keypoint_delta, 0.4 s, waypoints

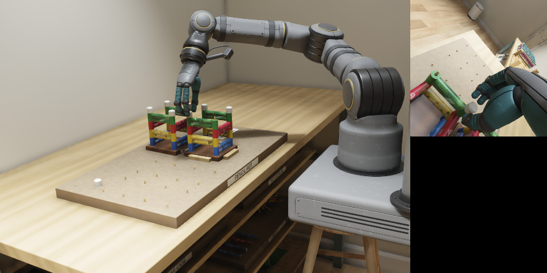R -51 286 1105, 0 100 0, -46 0 -89, 26, tips 12 20 105, 18 59 105, 4 58 105. Base. Camera 1230, -1 31 95, 100 5 0

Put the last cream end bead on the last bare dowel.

R455470464502502489478498495t500500500i500501500m499501500 B500500500
